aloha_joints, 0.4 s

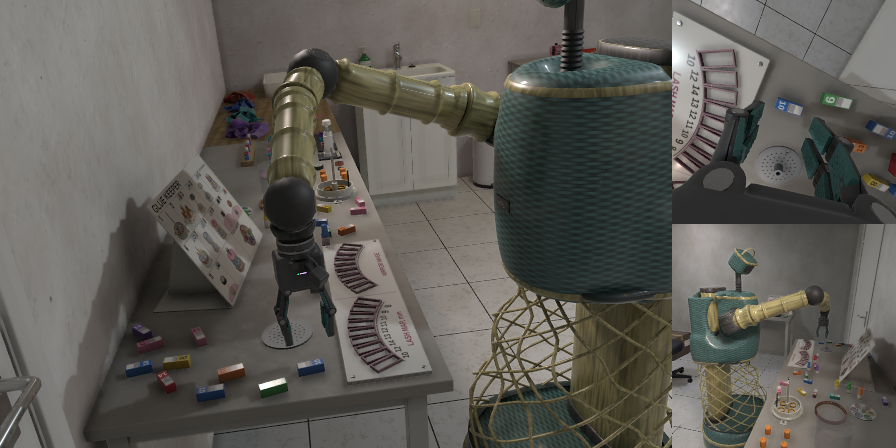R joints 112 2 69 87 114 72 -15, 691 237 885, -1 1 -100, 100 3 -1, 61. Torso joints 519. Base. Camera 790 1151 1449, -17 -91 -38, -97 22 -9
[1.952, 0.040, 1.203, 1.527, 1.996, 1.256, -0.256, 0.54, 0.519, 0.000, 0.000, 0.000]

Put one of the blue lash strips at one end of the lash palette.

[1.943, 0.037, 1.196, 1.522, 1.989, 1.248, -0.249, 0.54, 0.519, 0.000, 0.000, 0.000]
